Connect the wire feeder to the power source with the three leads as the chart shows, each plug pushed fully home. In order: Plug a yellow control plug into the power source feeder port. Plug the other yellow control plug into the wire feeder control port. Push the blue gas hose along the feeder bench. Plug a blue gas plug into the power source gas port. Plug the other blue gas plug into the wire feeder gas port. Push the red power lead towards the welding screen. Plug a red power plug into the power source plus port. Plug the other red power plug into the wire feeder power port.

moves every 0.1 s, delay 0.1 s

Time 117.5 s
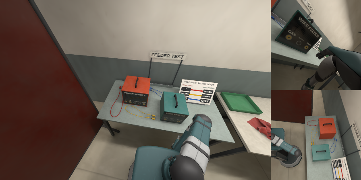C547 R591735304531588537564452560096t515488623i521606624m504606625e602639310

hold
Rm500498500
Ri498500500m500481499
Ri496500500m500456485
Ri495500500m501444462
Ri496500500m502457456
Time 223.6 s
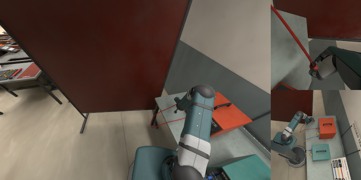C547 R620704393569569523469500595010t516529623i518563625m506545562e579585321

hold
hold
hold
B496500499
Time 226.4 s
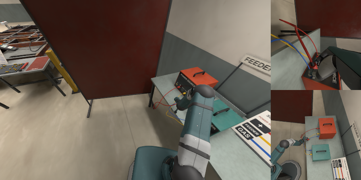C547 R620704393569569523469500595010t518529623i517563625m506545562e579585321

hold
hold
hold
hold
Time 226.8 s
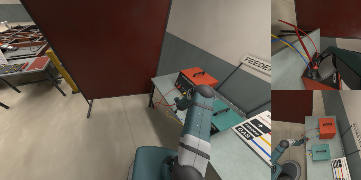C547 R620704393569569523469500595010t518529623i517563625m506545562e579585321

hold
R500500500
hold
R500500499
R502500490497500500500
R504500478494500499500
R507500466492499498500
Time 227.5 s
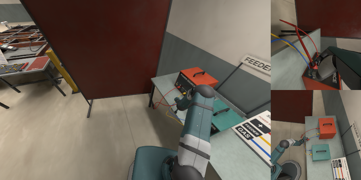C547 R621704390570569521469503595010t518529623i517563625m506545562e580583320

R510501457489499498500t501529489
R512502452488500498500
R512502451487500499500
R512502451487500499500
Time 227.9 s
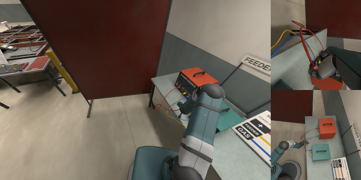C547 R625705372572569510469518593010t518529624i517563625m506545562e584577314

R512501451487500499500
R513501451488500500500
R513502450488501501500
R513503451488501502500
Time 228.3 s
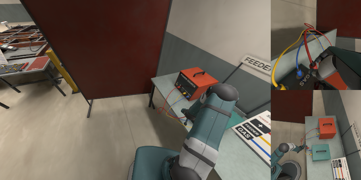C547 R629705351572569498469535589010t518530624i517563625m506545562e589572307

R513503451488501502500
R515504451488501502500
R515507451489501503500
R517512455490502504500
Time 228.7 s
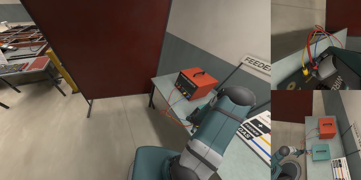C547 R634707330570570486469548582010t518530624i517563625m506545562e595569299

R518517458491502504500
R517522473494502503500
R515525490
R511524500499501500500
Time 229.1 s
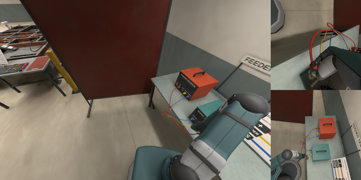C547 R641715316566571476469555577010t519530624i517564625m506545562e603576296

R508519502t500528489
R504510501
R501503501500500500500
hold
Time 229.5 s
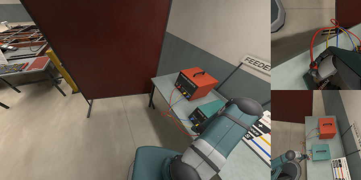C547 R644722316566571475470556577010t518530624i517564625m506545562e605581297

hold
hold
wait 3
Rt499528488i504470486
hold
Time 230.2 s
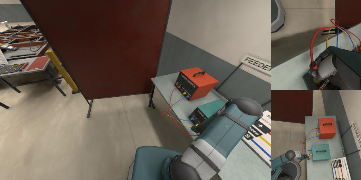C547 R644722316566571475470556577010t518530624i517564625m506545562e606581297

hold
hold
hold
hold
Rt498528489
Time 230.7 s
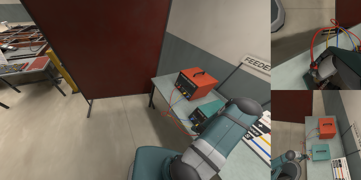C547 R644722316566571475470556577009t518530623i515563625m506545562e606581297

hold
R500500500t499531487i507467484
R503500501499496499500t500534485i507464482
R506499502498493497500i507464481
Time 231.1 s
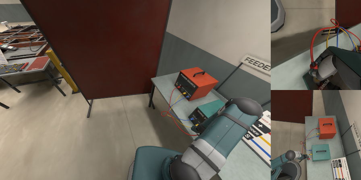C547 R644722316567570476469556576009t517530623i515563625m506545562e606581297

R507499502498492497500t500534484
R507499502498493497500
R506500502
R506500503
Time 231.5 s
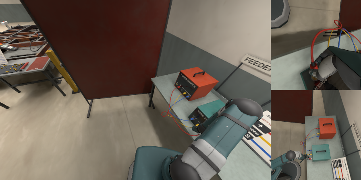C547 R648722317572567480464560572009t516530623i516564625m506545562e606582297

R507499503
R508499503499500500500
R508499503
R508499504
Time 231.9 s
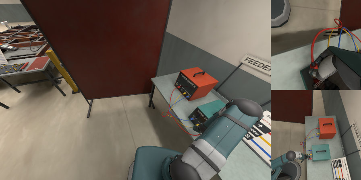C547 R650722318571567479464560571009t516531623i516564625m506545562e607583297

hold
hold
hold
hold
R503500503
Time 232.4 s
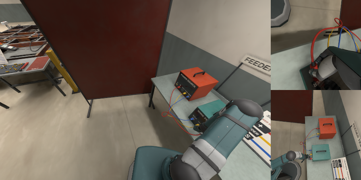C547 R651722318571567479464560571009t517531623i516564625m506545562e607583297

R504500503
R507499504
R509499505
R511498506
